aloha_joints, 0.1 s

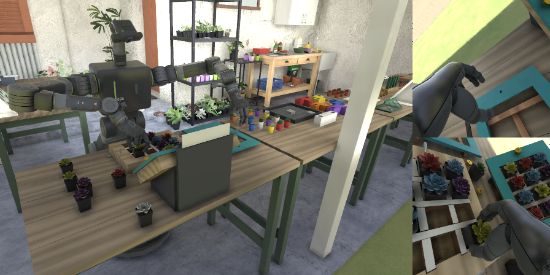R joints 104 51 -106 128 63 -49 43, 412 -96 80, 1 1 -100, 71 71 1, 50, tips 15 14 124, 24 79 125, 6 79 126, -10 43 55, -22 42 51. L joints 124 67 -117 98 80 -56 35, 550 379 162, 0 0 -100, -100 0 0, 57, tips 15 -11 124, 23 -83 125, 6 -82 125, -10 -40 66, -21 -39 60. Torso joints 230. Base. Camera 1442 -512 627, -72 56 -41, 61 80 3
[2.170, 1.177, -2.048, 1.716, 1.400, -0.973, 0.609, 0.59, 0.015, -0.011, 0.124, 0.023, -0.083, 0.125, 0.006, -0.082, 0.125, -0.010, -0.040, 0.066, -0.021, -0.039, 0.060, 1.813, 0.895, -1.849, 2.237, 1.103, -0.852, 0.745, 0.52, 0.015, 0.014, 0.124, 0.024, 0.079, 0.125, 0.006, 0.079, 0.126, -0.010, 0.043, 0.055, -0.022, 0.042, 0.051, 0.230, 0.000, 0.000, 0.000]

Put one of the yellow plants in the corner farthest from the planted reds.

[2.170, 1.178, -2.048, 1.717, 1.399, -0.973, 0.609, 0.59, 0.015, -0.011, 0.124, 0.023, -0.083, 0.125, 0.006, -0.083, 0.125, -0.010, -0.040, 0.065, -0.021, -0.039, 0.060, 1.769, 0.892, -1.861, 2.228, 1.046, -0.836, 0.760, 0.37, 0.015, 0.026, 0.123, 0.024, 0.073, 0.125, 0.006, 0.073, 0.124, -0.010, 0.042, 0.056, -0.021, 0.042, 0.051, 0.230, 0.000, 0.000, 0.000]
